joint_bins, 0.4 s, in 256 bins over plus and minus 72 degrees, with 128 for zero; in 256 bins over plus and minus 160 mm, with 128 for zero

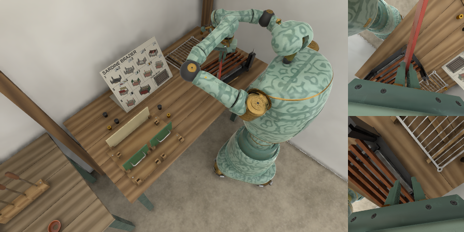R joints 102 25 -84 79 129 -118 33, 578 -136 968, 0 1 -100, 87 -50 0, 28. L joints 119 22 -76 110 161 -130 82, 389 59 1104, -1 1 -100, 84 55 0, 6. Torso joints 261. Base. Camera -47 823 1912, 39 -35 -85, -71 -70 -4

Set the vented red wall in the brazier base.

128 128 128 128 128 128 128 64 123 91 136 103 124 119 101 0 128 128 128 128
